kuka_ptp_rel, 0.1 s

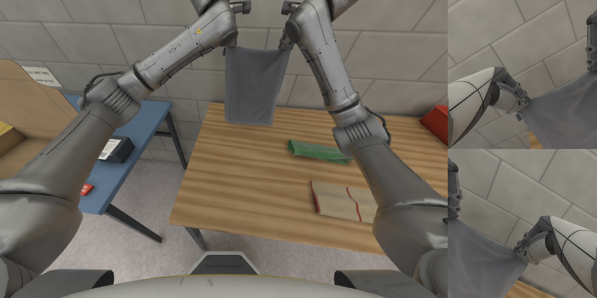R joints 64 35 -19 106 23 -98 49, 757 -212 396, 43 9 -90, 90 -15 41, 0, tips 18 47 133, 26 53 135, 4 55 137, -11 51 131. L joints 81 27 -45 92 32 -81 62, 783 -30 398, 40 -20 -90, -90 10 -42, 0, tips 18 -49 134, 25 -56 136, 6 -59 135, -11 -51 131. Torso joints 657. Base. Head 0 49. Camera 135 -1 553, 66 0 -75, 0 -100 0

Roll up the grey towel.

; hold
